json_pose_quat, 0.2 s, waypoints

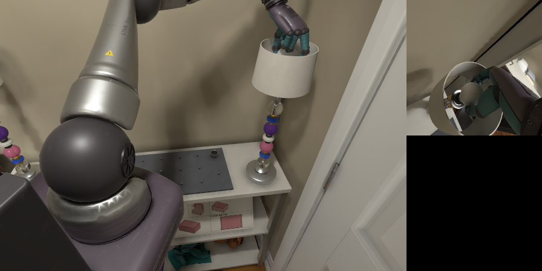R 598 -248 500, 1 0 -100, -52 -85 0, 50, tips 12 11 124, 24 76 126, 6 76 125, -10 43 56, -22 42 51. Base. Camera -117 -219 765, 74 23 -64, 30 -95 0
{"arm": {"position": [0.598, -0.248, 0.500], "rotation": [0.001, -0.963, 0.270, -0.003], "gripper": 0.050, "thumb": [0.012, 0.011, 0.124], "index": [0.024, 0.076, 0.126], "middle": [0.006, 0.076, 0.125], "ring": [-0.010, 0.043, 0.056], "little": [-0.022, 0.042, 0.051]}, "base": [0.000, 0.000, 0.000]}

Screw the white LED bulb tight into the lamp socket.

{"arm": {"position": [0.598, -0.247, 0.498], "rotation": [0.000, -0.952, 0.305, -0.003], "gripper": 0.036, "thumb": [0.023, 0.029, 0.122], "index": [0.023, 0.066, 0.124], "middle": [0.006, 0.067, 0.123], "ring": [-0.010, 0.043, 0.055], "little": [-0.021, 0.042, 0.051]}}
